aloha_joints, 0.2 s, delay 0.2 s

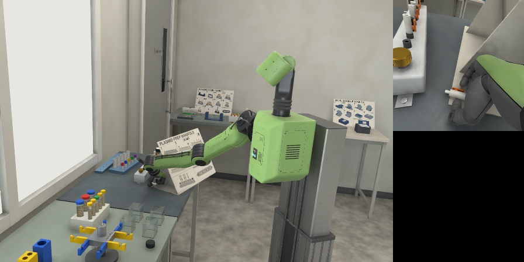R joints 24 46 38 -79 130, 353 -708 3, 17 -29 -94, -86 -52 0, 17, tips 17 24 107, 17 70 108, 6 44 74, -10 41 66. Torso joints 786. Base. Camera 747 1072 803, -32 -91 -25, -95 32 6
[0.419, 0.796, 0.667, -1.373, 2.268, 0.18, 0.017, 0.024, 0.107, 0.017, 0.070, 0.108, 0.006, 0.044, 0.074, -0.010, 0.041, 0.066, 0.786, 0.000, 0.000, 0.000]

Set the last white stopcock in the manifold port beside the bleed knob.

[0.413, 0.792, 0.657, -1.341, 2.253, 0.18, 0.017, 0.023, 0.106, 0.017, 0.070, 0.107, 0.006, 0.044, 0.074, -0.010, 0.040, 0.066, 0.786, 0.000, 0.000, 0.000]
